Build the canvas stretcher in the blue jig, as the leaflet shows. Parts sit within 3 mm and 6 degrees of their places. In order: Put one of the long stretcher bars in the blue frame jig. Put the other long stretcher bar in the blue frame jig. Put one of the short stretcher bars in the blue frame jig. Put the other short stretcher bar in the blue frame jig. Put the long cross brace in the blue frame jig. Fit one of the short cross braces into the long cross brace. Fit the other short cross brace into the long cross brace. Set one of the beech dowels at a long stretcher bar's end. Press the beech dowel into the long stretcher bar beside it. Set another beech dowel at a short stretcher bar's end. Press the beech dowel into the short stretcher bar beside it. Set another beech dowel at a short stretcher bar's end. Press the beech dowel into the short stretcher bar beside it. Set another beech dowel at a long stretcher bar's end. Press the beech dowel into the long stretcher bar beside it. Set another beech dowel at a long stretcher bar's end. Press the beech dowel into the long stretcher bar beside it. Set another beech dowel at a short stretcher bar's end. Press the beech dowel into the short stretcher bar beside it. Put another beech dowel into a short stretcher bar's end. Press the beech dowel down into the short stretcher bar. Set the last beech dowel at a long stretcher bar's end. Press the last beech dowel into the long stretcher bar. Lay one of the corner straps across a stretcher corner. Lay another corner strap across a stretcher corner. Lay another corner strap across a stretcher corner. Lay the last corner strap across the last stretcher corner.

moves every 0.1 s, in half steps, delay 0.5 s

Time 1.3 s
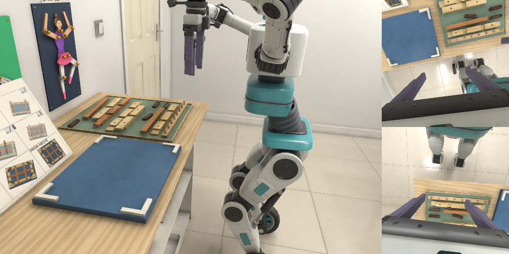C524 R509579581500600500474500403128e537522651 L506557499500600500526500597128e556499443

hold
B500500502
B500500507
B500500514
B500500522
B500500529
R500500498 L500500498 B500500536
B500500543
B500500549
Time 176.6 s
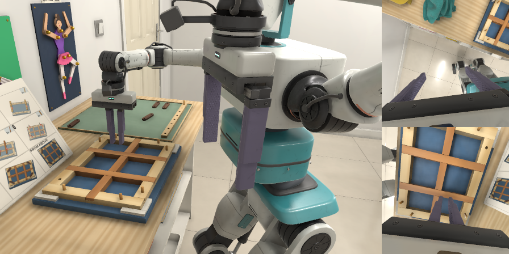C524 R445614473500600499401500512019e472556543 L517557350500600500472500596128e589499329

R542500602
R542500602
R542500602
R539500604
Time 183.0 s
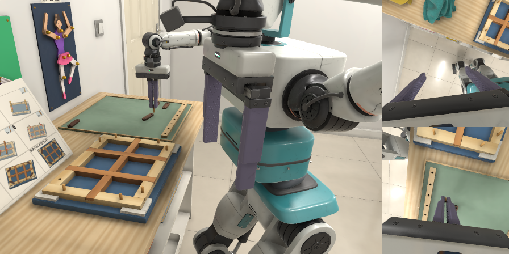C524 R463609536501600500401500512007e522543578 L517557350500600500472500596128e589499328

R451500403
R452500401e415514427
R452500401
R453500403
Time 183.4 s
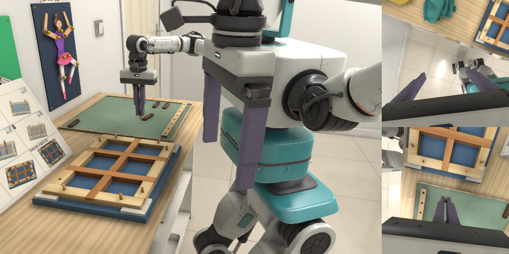C524 R454609517501600500401501512007e504549572 L517557350500600500472500596128e589499328

R453502403
R451500403
R451500403
R454500401
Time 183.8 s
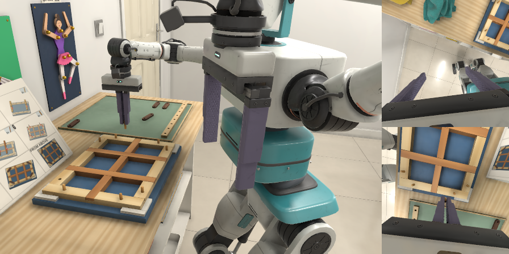C524 R442609492501600500401501512007e479555553 L517557350500600500472500596128e589499329

R451500403
R451502403
R451500403
R451502405
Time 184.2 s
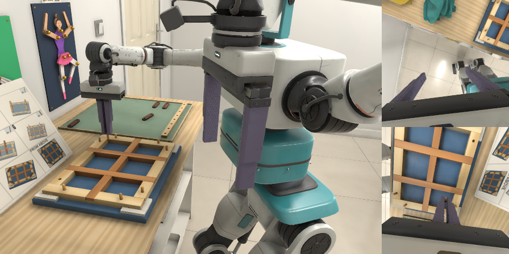C524 R433609474501600500401501512007e469556538 L517557350500600500472500596128e589499329

R456508414
R462518427
R474526451
R486530477
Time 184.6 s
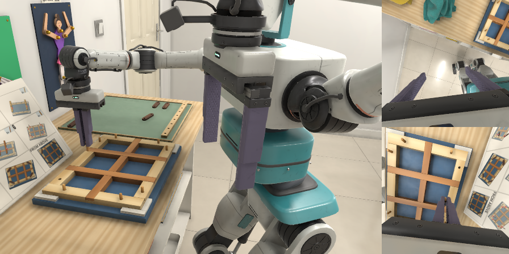C524 R423609452501600500401501512007e462555514 L517557350500600500472500596128e589499329

R493522495
hold
hold
hold
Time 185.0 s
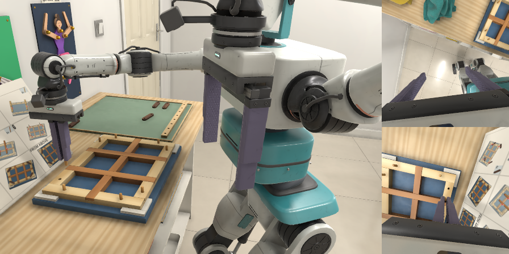C524 R414611433501600500401501512007e461552490 L517557350500600500472500596128e589499329

hold
R499504492
R498508486
R500510488
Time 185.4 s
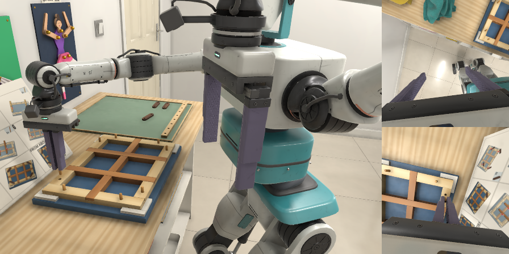C524 R412615430500600500401500512007e462553486 L517557350500600500472500596128e589499329

R501510496
R500514500
R500516500
R500512500
hold
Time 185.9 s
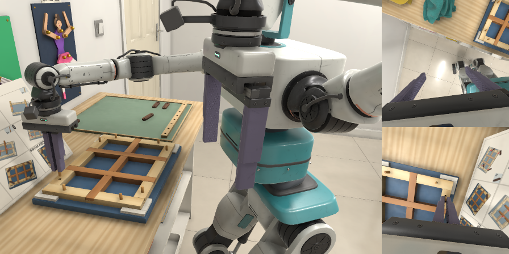C524 R412616428500600500401500512007e463554483 L517557350500600500472500596128e589499329

hold
hold
R500516502
R500524502500500500510
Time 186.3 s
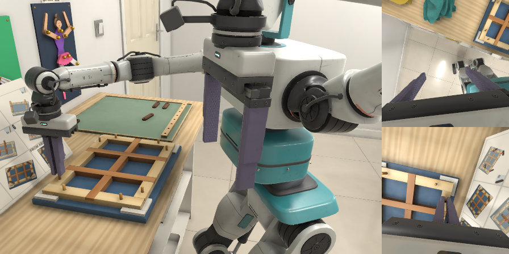C524 R412618428500600500401500512007e463555483 L517557350500600500472500596128e589499329

R500524502500500500507
hold
hold
R500498500
R500482500
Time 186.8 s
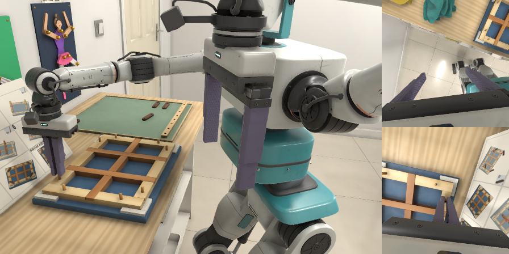C524 R412618428500600500401500512007e463555483 L517557350500600500472500596128e589499329

R500470498
R502466498
R504468501
R510482500
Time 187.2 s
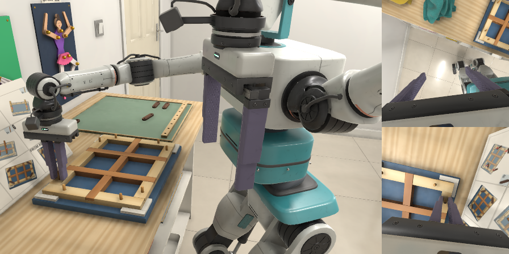C524 R412622428500600500401500512014e463556484 L517557350500600500472500596128e589499329

R516496499
R512512500
R504520501
R502524500
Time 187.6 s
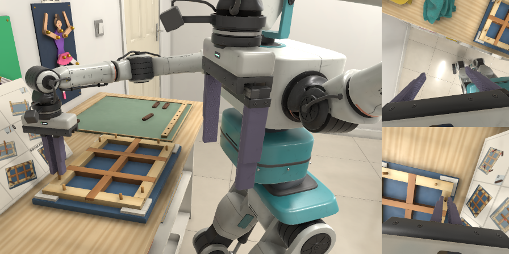C524 R412616428500600500401500512014e463554484 L517557350500600500472500596128e589499329

R502524502
R502532502
R499540504
R499544506503500496500
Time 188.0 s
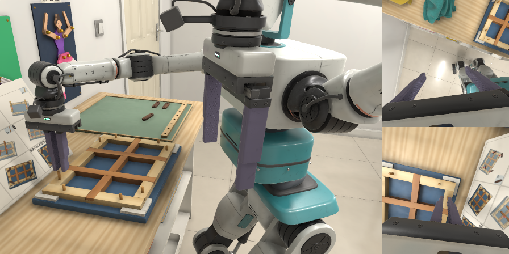C524 R415615428500600500401500512014e462554486 L517557350500600500472500596128e589499329

R501546506
R503538507
R503538507
hold
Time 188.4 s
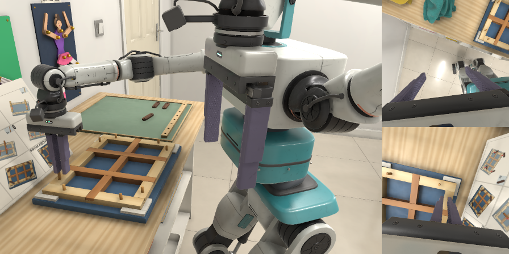C524 R415617427499600499401499512014e462555487 L518557350500600500472500596128e589499329

hold
R503520507
R504502513
R510484538
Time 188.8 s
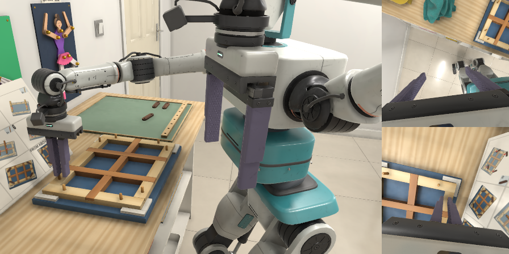C524 R415619427498600499401498512014e462556487 L518557350500600500472500596128e589499329

R517470566500502498522
R524474585
R526490598
R527500604
R529502606500502498500
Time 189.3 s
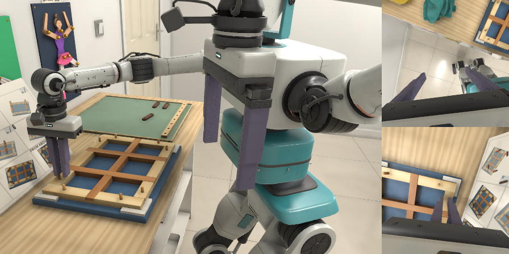C524 R415618429499600500401499512014e462556491 L517557349500600500472500596128e589499329

R529500606
R527500606
R527500606500502498500
R527502604
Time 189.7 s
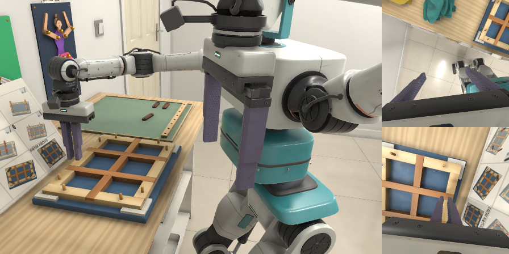C524 R419614446499600500401499513022e461556508 L517557350500600500472500596128e589499329

R527502604
R527500604
R527500604500502498500
R527500604
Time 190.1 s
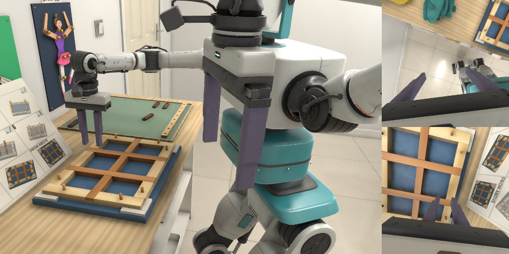C524 R426614472499600500401499514036e469557537 L517557350500600500472500596128e589499329

R527500604
R527500606502502498500
R527500604
R529500604
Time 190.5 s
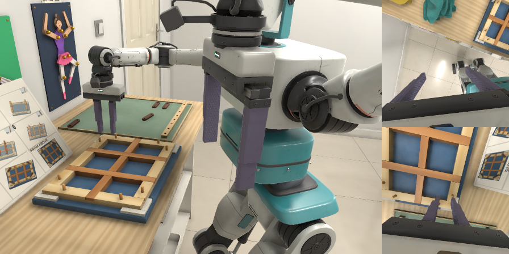C524 R431614492499600499401499514036e478556551 L517557350500600500472500596128e589499329

R527500604
R527500604500502500500
R527500604
R527500604
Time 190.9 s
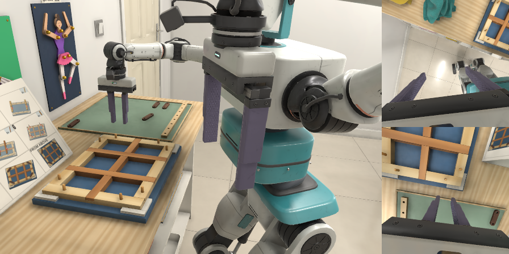C524 R438614518500600500401500516036e497552568 L517557350500600500472500596128e589499329

R527500606
R527500606502502498500
R527500604
R527500604500502500500
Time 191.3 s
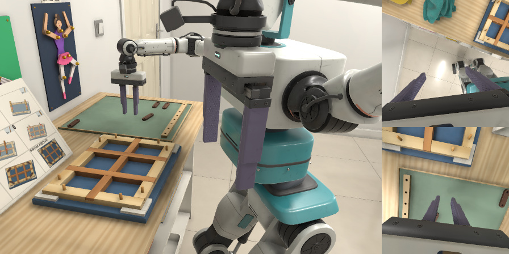C524 R443614538500600500401500516036e509549575 L517557350500600500472500596128e589499329

R527500604
R527502604
R527502604e516500503
R528504602502502500500
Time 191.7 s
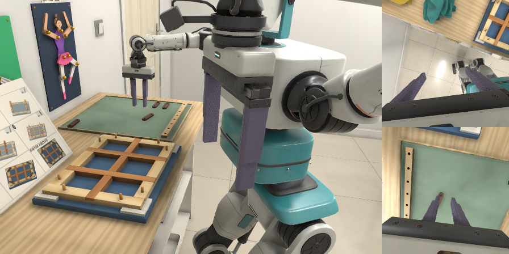C524 R450614564500600500402500517036e525543579 L517557350500600500472500596128e589499329

R524520589
R519536570
R509540544
R505534521
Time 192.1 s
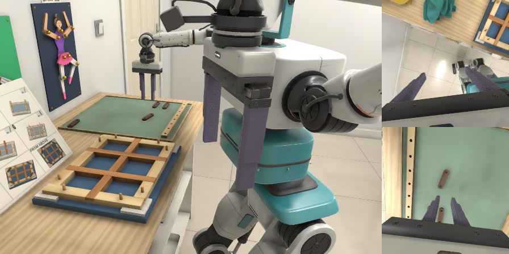C524 R455614584500600499402500518036e530540579 L517557350500600500472500596128e589499329

R501520506
hold
R500500500
hold
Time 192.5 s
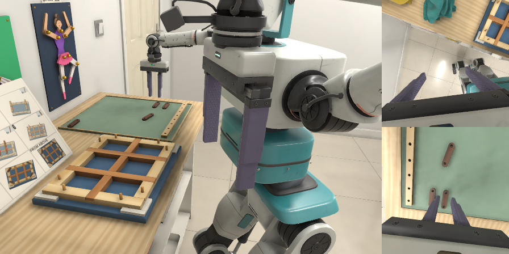C524 R461620605500600499402500519036e530541579 L517557350500600500472500596128e589499328

hold
hold
R500516500
R498530500
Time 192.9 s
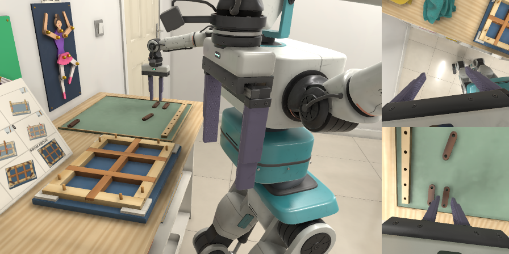C524 R461623606500600500402500519036e530541579 L517557350500600500472500596128e589499328

R498532500
R500524500
R502516500
R500508500
hold
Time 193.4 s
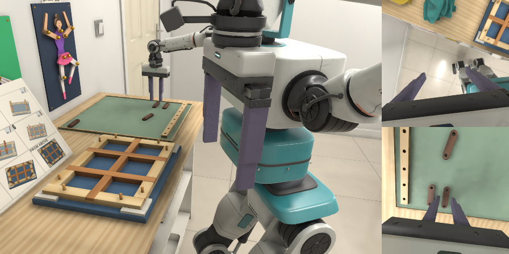C524 R461626606500600500402500519036e530541579 L517557350500600500472500596128e589499329

hold
R500500500500502500464
hold
hold
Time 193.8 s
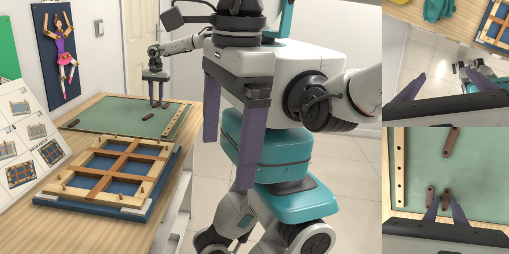C524 R461630606500600500402500519036e528542579 L517557350500600500472500596128e589499329

hold
hold
hold
hold
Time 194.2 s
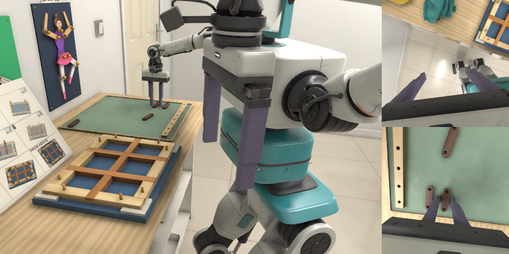C524 R461631606500600500402500520036e528542579 L517557350500600500472500596128e589499329

hold
R500482500
R501460496500498500500
R499440480500492500500
R499434457500488500500e526498502
R500444429500484498500e524498502
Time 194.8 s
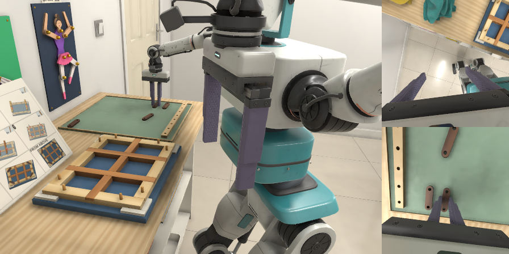C524 R461631606500600500402500520021e528542579 L517557350500600500472500596128e589499329

R499462407498482498500
R503484397498482498500
R506498393498482500500
R506500390498480500500
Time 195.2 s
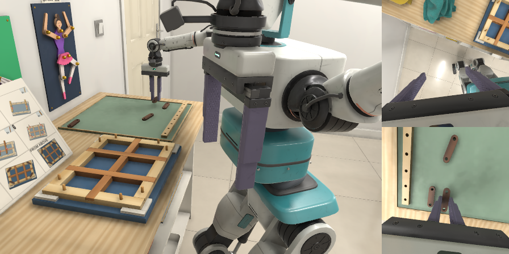C524 R461619602500600500401500515021e532540580 L517557350500600500472500596128e589499329

R506500390498480500500
R510502390498482500500
R512502391498482500500e484508499
R514502391498480500500e478516500
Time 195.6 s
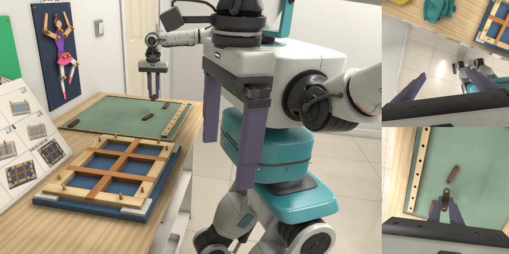C524 R461614583500600501400500503021e535539580 L517557350500600500472500596128e589499328

R514500393498480500500
R516500393498482500500
R520502392498482498500
R522500392498482498500
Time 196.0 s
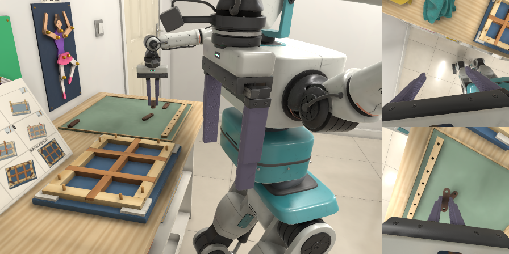C524 R463614559500600501401500488021e536538579 L517557350500600500472500596128e589499328

R522500394498480500500
R526500395498480500500
R528500395498482500500
R528500395498482500500
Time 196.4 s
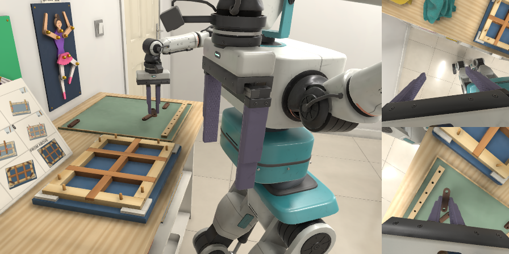C524 R467614535500600501403500474021e529541579 L517557350500600500472500596128e589499329

R529502397498482498500
R530502406498482500500e410528444
R526502419500484500500
R520506440500488500500
